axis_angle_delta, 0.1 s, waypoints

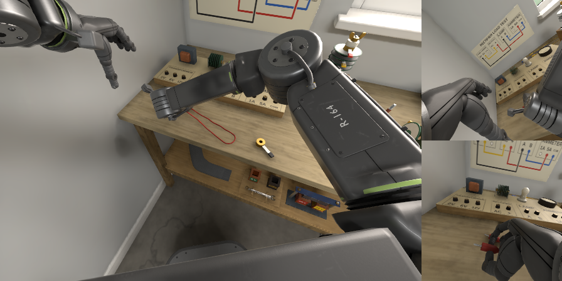R 617 47 30, 37 33 -87, 67 -74 0, 2, tips 14 27 90, 19 47 91, 6 37 54, -8 34 49, -18 34 44. L 487 120 284, 23 -8 -97, -92 29 -25, 81, tips 13 10 103, 18 -89 104, 3 -90 105, -11 -90 102, -24 -88 86. Base. Camera 126 -9 483, 58 -9 -81, -15 -99 0

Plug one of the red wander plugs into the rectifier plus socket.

right position: 0.0 0.0 1.8; rotation: 0.09 0.87 -0.49 0.1; gripper: 0.0; thumb: 0.2 0.8 -0.4; index: -0.1 -0.8 -0.5; middle: 0.0 0.1 -0.1; ring: 0.0 0.0 0.0; little: 0.0 0.0 0.0
left position: 0.0 0.0 0.1
base: 0.0 0.0 0.0
